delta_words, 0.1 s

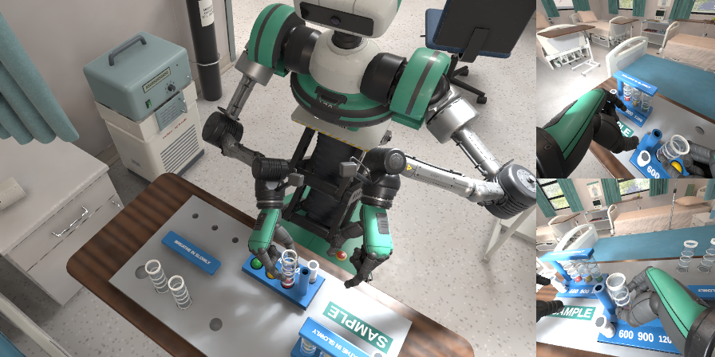R 38 782 383, 52 69 -50, -69 0 -72, 14, tips 15 26 124, 15 65 125, 7 45 63, -10 43 56, -22 42 51. L 140 707 352, -54 81 -22, -37 0 93, 36, tips 15 -11 124, 15 -82 126, 7 -43 74, -10 -40 66, -22 -39 60. Base. Camera 1742, 0 78 63, 100 0 0

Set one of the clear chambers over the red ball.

R left 1 down 5 near 1 tipaway 0 close 13t501522493i504478492m500500500r500500500l500500500 L right 0 open 1t501500500i500500500m500500500r500500499l500500500
